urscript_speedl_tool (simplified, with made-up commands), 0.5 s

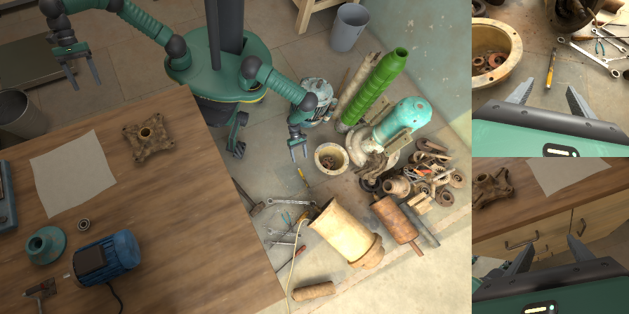R -565 843 633, 18 77 -61, -96 0 -29, 72. L 409 1568 619, 26 73 -64, -93 0 -38, 72. Base. Camera 1687, 0 93 37, 100 0 0

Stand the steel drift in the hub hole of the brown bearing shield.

right: speedl(in_tool([0.000, 0.000, 0.000, 0.00, 0.00, 0.00]), a=5)
right: rq_move(89)
left: speedl(in_tool([0.028, -0.002, 0.136, 0.02, 0.00, -0.02]), a=5)
left: rq_move(128)
set_base([0.000, 0.000, 0.000])
